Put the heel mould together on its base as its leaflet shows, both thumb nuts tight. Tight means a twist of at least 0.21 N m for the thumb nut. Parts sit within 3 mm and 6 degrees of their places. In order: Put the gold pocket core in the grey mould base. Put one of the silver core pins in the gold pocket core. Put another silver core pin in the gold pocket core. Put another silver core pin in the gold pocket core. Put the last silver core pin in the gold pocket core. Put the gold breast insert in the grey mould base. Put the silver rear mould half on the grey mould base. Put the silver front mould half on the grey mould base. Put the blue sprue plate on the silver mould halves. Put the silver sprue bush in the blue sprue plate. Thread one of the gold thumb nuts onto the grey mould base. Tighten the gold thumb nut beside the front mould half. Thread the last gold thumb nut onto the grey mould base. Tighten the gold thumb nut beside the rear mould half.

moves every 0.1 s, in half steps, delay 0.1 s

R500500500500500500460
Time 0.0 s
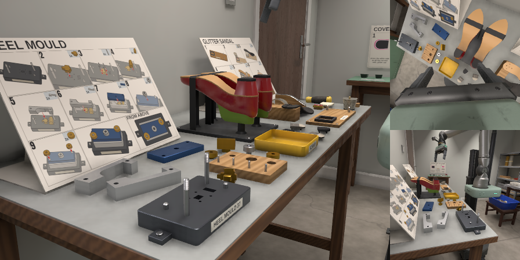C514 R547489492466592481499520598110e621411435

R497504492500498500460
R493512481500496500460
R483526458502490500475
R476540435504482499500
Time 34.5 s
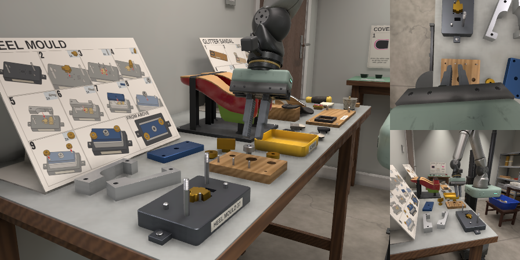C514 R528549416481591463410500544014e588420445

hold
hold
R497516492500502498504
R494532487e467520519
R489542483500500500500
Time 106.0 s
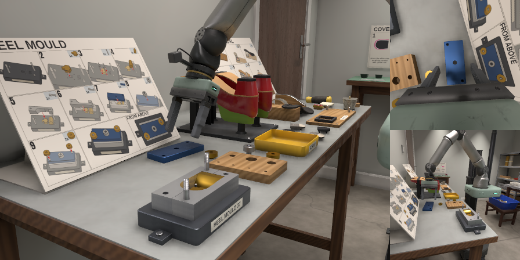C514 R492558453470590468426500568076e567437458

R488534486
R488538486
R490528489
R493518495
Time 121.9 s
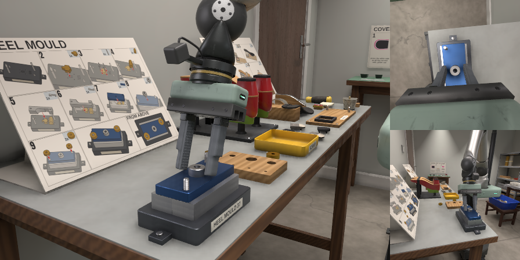C514 R501550375483595473416500554040e570430414

R510470513504472499500e511488521
R517476520506450497500
R520486525508436497500
R522496525508428499500
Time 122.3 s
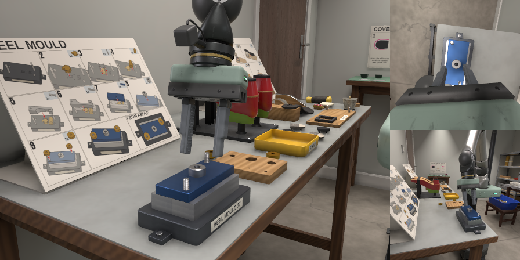C514 R504545379493596473403500524040e571428419

R522502523508426499500
R518502526508426499500
R516502524508426501500
R516504522509426503500e488508516
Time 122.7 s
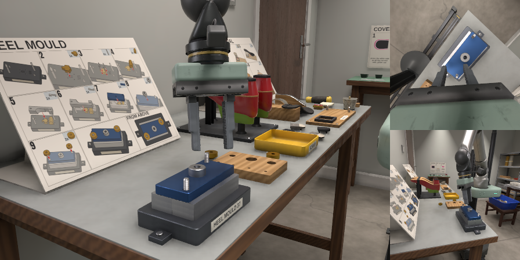C514 R508545384507598479406500467040e569430423

R516504522507426503500
R514502522507426505500
R513502520507428507500
R513502520505428505500
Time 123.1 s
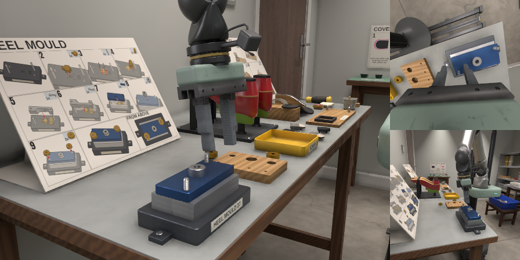C514 R512546389512599490439500421040e568431425

R510502523505426505500
R510502523503426508500
R511502521501426508500e509494519
R512504523501426508500e510494523
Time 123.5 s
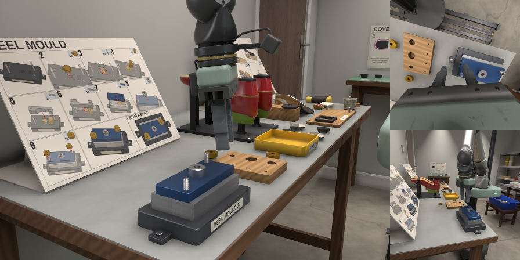C514 R514546394509600499492500400040e569430428

R512504523499428508500e512492523
R514502522499426508500e514488524
R514502526497426509500e516488528
R519504531497430507500e521488531
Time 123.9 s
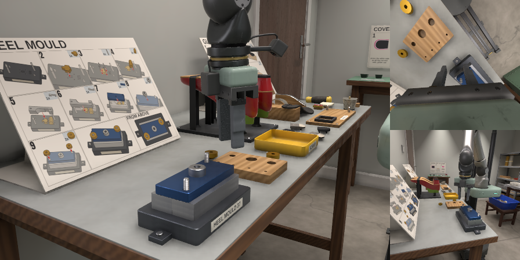C514 R517547399503600501547500412040e572427434

R532506552497446505500e532484536
R547508572498468502500e542480538
R558510586500484502500
R561510594500496500500
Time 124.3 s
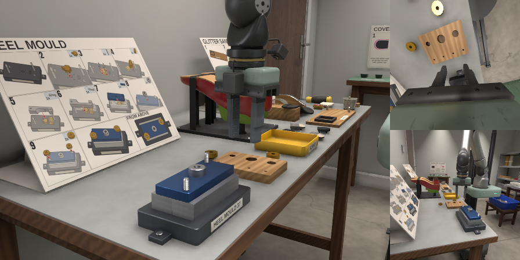C514 R526549414499600500570501429040e581423442

R564510597
R563512594
R553516579
R542520562
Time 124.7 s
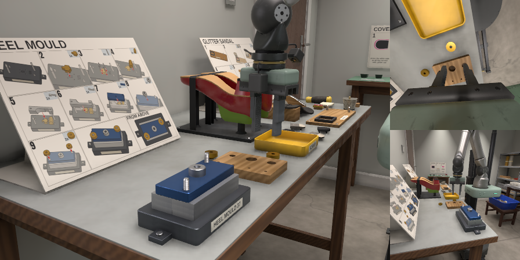C514 R540552434500600500570500429040e591419447

R524522539
R510520515
R503512504
hold
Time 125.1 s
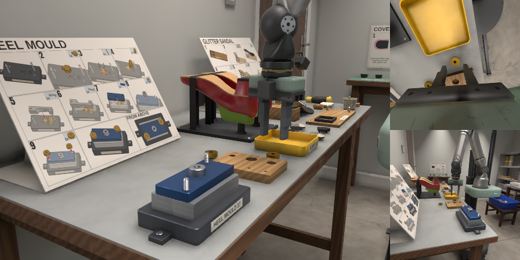C514 R543556439500600500570500428040e590420449

hold
hold
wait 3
R500518500500500500506
R500536500e466518513
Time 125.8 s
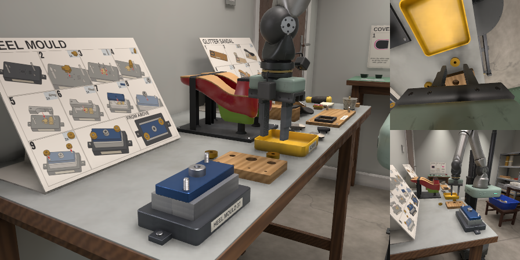C514 R543557439500600500570500428046e589421449

R498546500
R500546500
R500536500
R500522500
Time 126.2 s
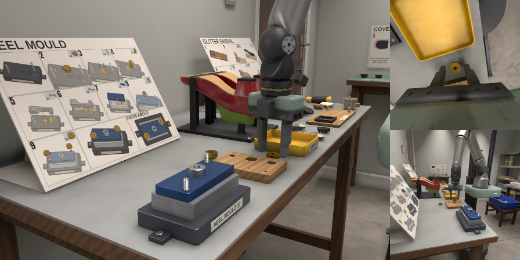C514 R543567439500600500570500428046e580426451

hold
R500502500
hold
hold
R500500500500500500460
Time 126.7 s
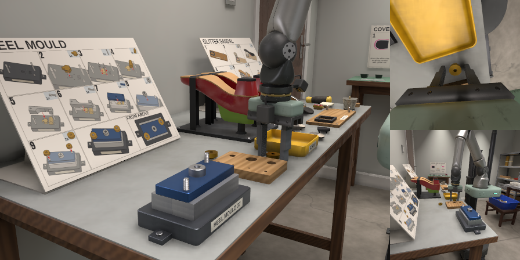C514 R543568439500600500570500428046e578426451

R500500500500500500460
R500500500500500500468
hold
R500498500
R500484498500498500500
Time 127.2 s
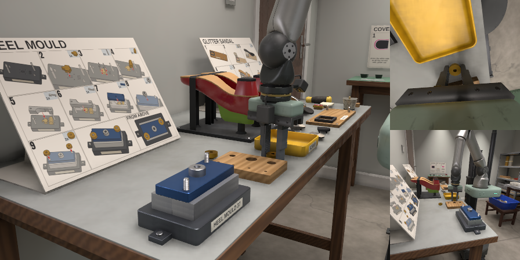C514 R543568439500600500570500428027e579426451

R497468494500492500500
R489458481500468500500
R479454467500444500500
R473464456500432500500
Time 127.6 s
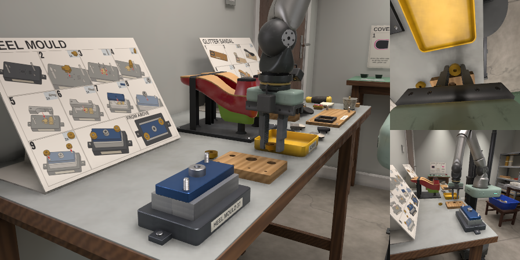C514 R540559435500600500585500447027e585423451

R472480452500426500500
R473488454500424500500e483514519
R475490455500426500500
R473490456498426500500
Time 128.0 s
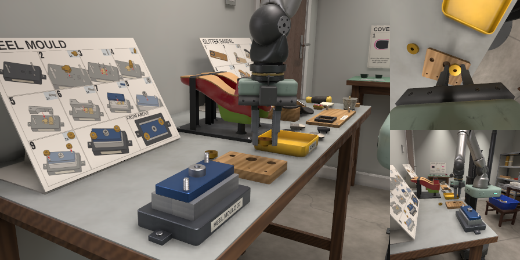C514 R535555425500600501600500502027e582425454

R472490452500424500500
R470488448500424500500
R467486440500428500500
R456482426500444500500
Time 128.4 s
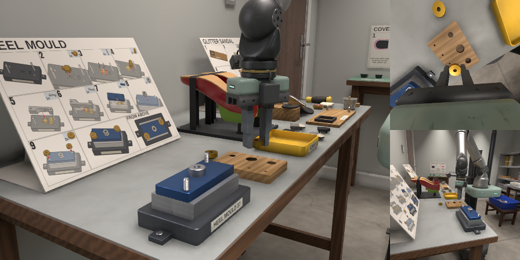C514 R528553413500600500583500556027e575430456

R448480409498464500500e447534482
R442478400498482500500e443534468
R440478400e444532452
R442476398500500502500e447532443
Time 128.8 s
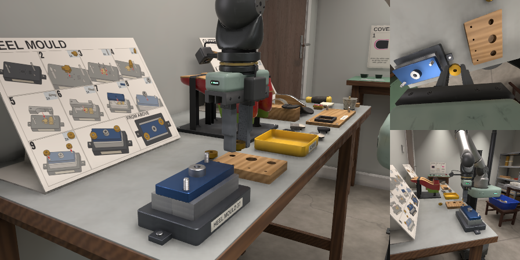C514 R515548392500600500572500570027e563437448

R442476400
R442478402
R445482405
R454492422
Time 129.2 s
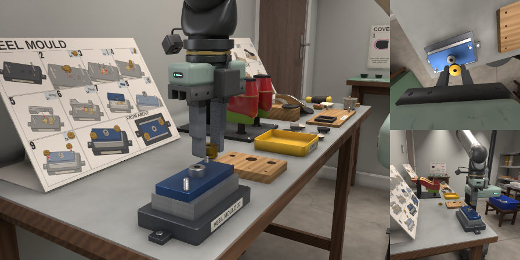C514 R502543370500600500572500570027e553445434

R465506443
R481516469
R495518491
R500510500
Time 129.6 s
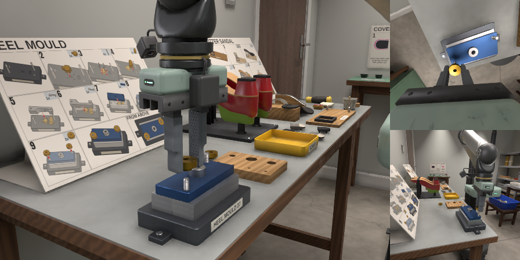C514 R498546362500600500572500569027e548450428

hold
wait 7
R500502500
R500506500
R500510500e494510503
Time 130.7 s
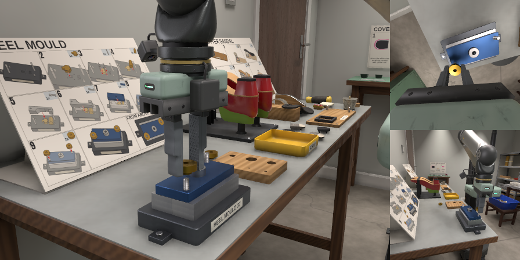C514 R498546362499600500572500569027e548451428

R500510500
R500510502
R500508500
R500510500
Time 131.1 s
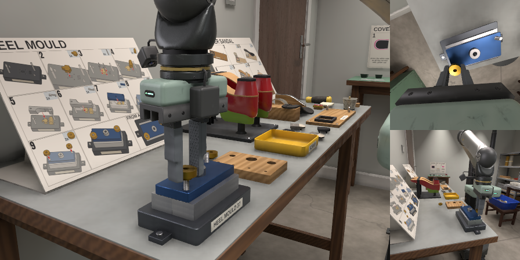C514 R498549362499600500572500570027e547452428

R500510500
R500508500
R500508500
R500508500
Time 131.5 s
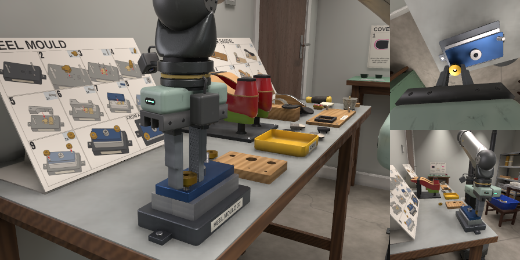C514 R498551362500600500572500569027e547453428

hold
R500500500
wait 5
R500500500500514500500
R500500500500536500500
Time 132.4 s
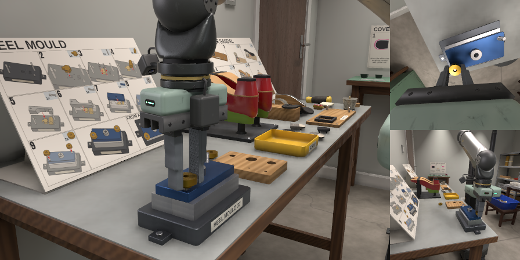C514 R498551362500600500573500568027e547453427

R500500500500568500500
R500500500500598500500
R500500500500610500500e516480473
R500500500500612500500
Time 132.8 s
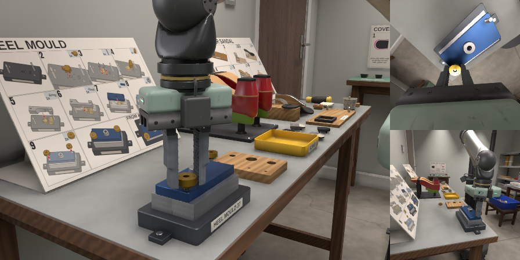C514 R498551362500600500599500516027e550449422

R500500500498612500500
R500500500498612502500
R500500500500610500500e518484473
R500500500500610500500
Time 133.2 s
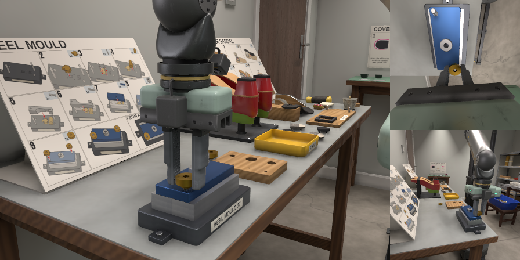C514 R498551362499600500577500436027e554445415

R500500500500612500500
R500500500500612500500
R500500500498612500500e516490473
R500500500498612500500
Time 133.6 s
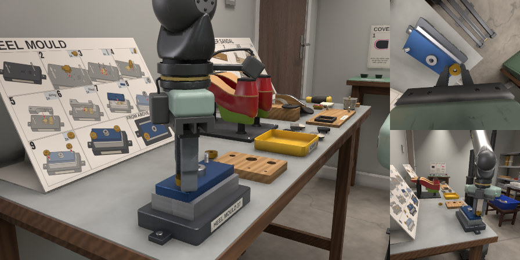C514 R498551362500600500501500400027e558442408

R500500500498612500500
R500500500498612500500
R500500500498612500500e516494473
R500500500500612502500
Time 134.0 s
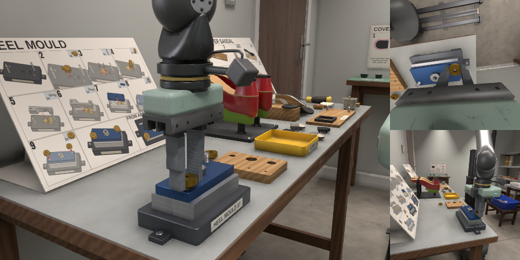C514 R498551362500600500425500434027e561441401

R500500500500612502500
R500500500498612502500e516498473
R500498500498612502500
R500498500500604502500
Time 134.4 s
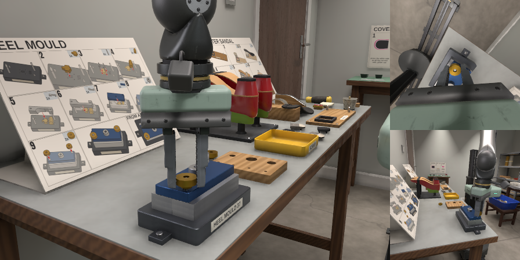C514 R498551362500600500401500514027e565441394

R500498500500564500500
hold
R500498500500502502500
hold
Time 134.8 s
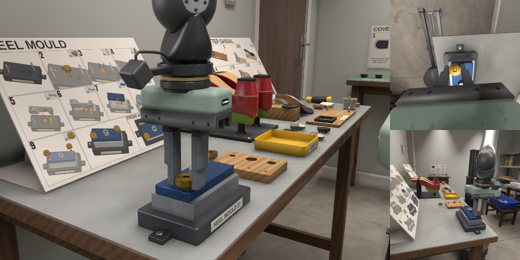C514 R498551362500600500414500551027e566441392

hold
R500500500500486500511
R500500500500464500500
R500502500500432500500
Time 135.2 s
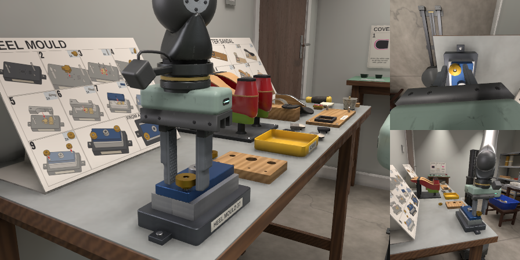C514 R498551362500600500408500539038e566441393

R500500502500406502500e484498531
R500500500500396500500
R500500500502394500500
R500502500502392500500
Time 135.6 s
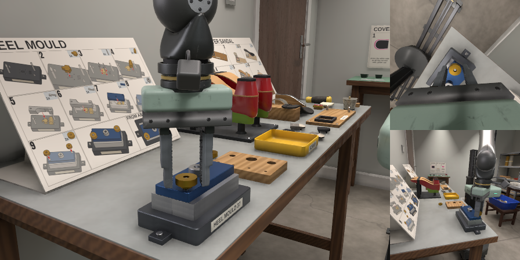C514 R498551362499600500406499465038e563441399

R500500500500392500500
R500500500500392500500e481504537
R500500500500392500500
R498500502502392500500
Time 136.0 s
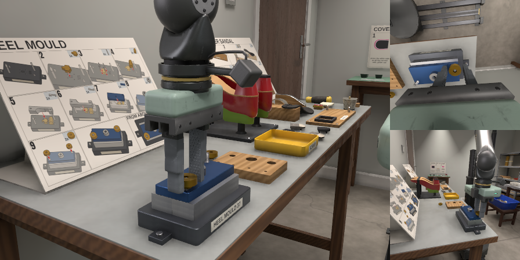C514 R498551362499600500464499407038e559442406

R500500500502392500500
R502500500502392498500
R500500500500394498500e479514536
R500500500500394500500
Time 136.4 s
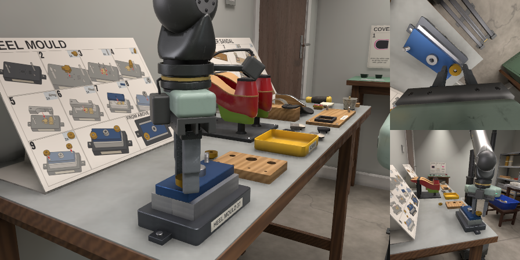C514 R498551362500600500544500410038e555444413

R500502502500392500500
R500500498500392500500
R498500500502392500500e481518531
R500500500502392500500
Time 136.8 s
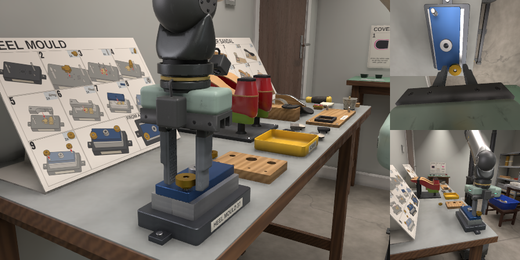C514 R498551362500600500596500472038e551447420

R500500500500392500500
R500500500500392500500
R500500500500392500500e483524531
R500502500500392500500
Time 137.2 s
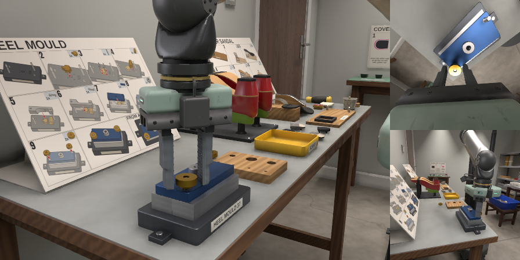C514 R498551362500600500585500553038e548452426

R500502500500400500500
R500500500500440500500
R500500500500480500500
hold
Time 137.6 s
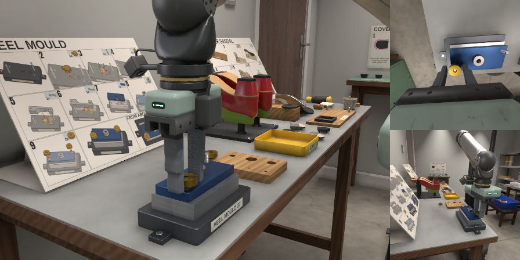C514 R498551362500600500551500586038e546455429

hold
R500500500500516500462
R500500500500536500500
R500500500500568500500e508488487
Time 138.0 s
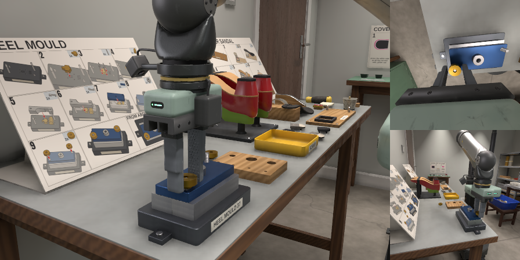C514 R498551362500600500562500579027e546454428

R500500500500596500500
R500500500500606500500
R500500500500608500500
R500500500498608500500e514482476
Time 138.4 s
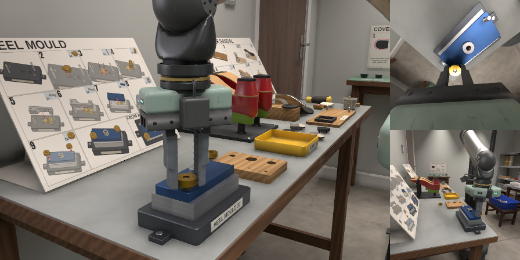C514 R498551362500600500599500513027e550449422

R500500500498608500500
R500500500500608500500
R500500500500606500500
R500500500500608500500e516486473
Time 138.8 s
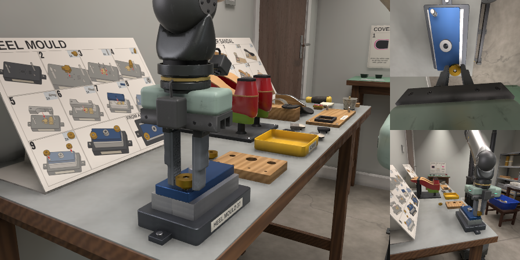C514 R498551362500600500577500436027e553445416

R500500500500608500500
R498500500498608500500
R498500500500608500500
R498500500500608500500e516490473
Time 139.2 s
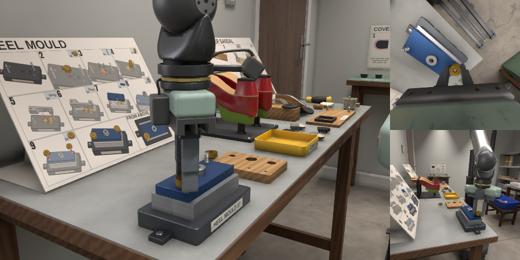C514 R498551362500600500504500400027e557443409

R498500500498608502500
R498498500500608502500
R498498500500608500500
R498498500498608500500e516496475
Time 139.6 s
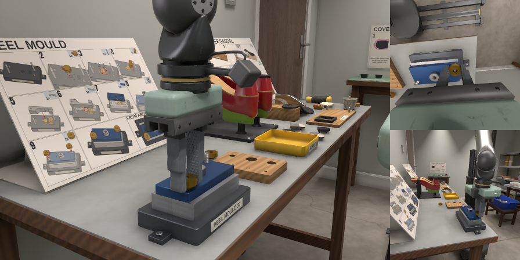C514 R498551362500600500429500430027e561441402

R498498502500608502500
R500498502500608502500
R500498502498608502500
R500498502500608502500e514498474
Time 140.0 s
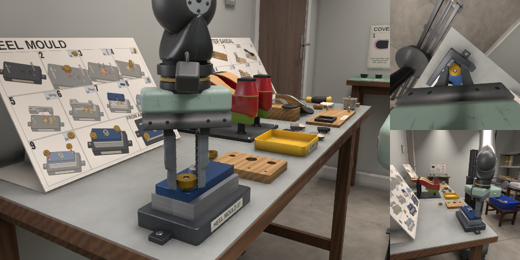C514 R498551362500600500400500506027e564441395

R500498502500600500500
R500498502500560500500
R500498502500520502500
hold
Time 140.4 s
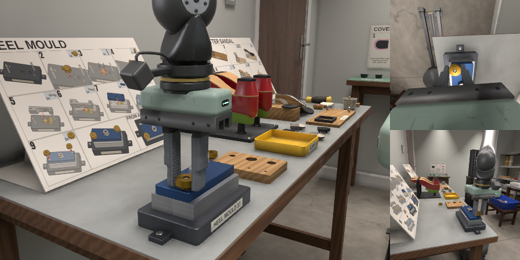C514 R498551362499600500414500551027e566441392

hold
R500500502502484500511
R500500502502464500500
R500500500500432500500
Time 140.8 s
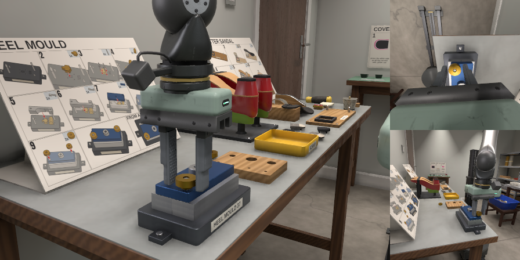C514 R498551362500600500408500540038e566441393

R500500500500404500500
R500500500500394500500
R502500498500392500500e483502535
R500500500500392500500
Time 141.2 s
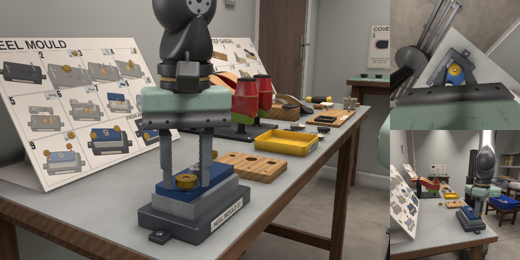C514 R498551362499600500407499464038e562441399

R500500502502392500500
R500500500502392500500
R500500500500392500500e481506533
R500500500500392500500
